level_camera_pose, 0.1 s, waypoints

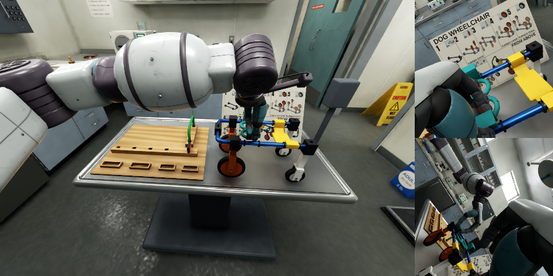R 556 207 230, -44 67 60, -81 -59 7, 46, tips 21 25 154, 29 91 154, 6 91 154. L 153 281 423, 15 99 -4, -10 -3 -99, 22, tips 21 -37 153, 34 -79 154, 9 -79 154. Base. Head 3 36. Camera 508, 0 59 81, 100 0 0
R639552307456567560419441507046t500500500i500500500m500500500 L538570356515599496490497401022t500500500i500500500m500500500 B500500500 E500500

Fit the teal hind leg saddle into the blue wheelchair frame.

R639552307456567560419441507047m500501499 L538573356516599497490498401007t501490497i499504499m500505498 E499501
